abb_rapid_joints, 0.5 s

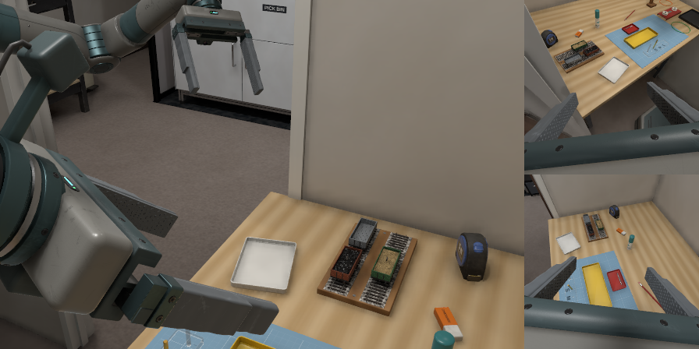R joints -24 67 61 132 -82 81 6, 443 -459 317, 66 36 -66, 42 -91 -8, 128. L joints 53 42 -31 106 -81 86 -18, 593 152 240, 6 -75 -66, -95 -25 20, 128. Torso joints 752. Camera 395 -800 595, 24 84 -49, 96 -27 1
T_ROB_R: MoveAbsJ [-23.7,67.4,60.8,131.9,-82.4,80.8,6.0], vmax, fine, tool0;
T_ROB_R: g_MoveTo 128.0;
T_ROB_L: MoveAbsJ [53.0,42.4,-31.4,106.3,-80.7,85.9,-18.4], vmax, fine, tool0;
T_ROB_L: g_MoveTo 128.0;
Set_torso [751.7];

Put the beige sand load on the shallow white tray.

T_ROB_R: MoveAbsJ [-17.7,65.5,51.6,128.0,-84.0,78.4,4.4], vmax, fine, tool0;
T_ROB_L: MoveAbsJ [53.1,42.5,-31.3,106.3,-80.6,86.0,-18.4], vmax, fine, tool0;
Set_torso [750.8];
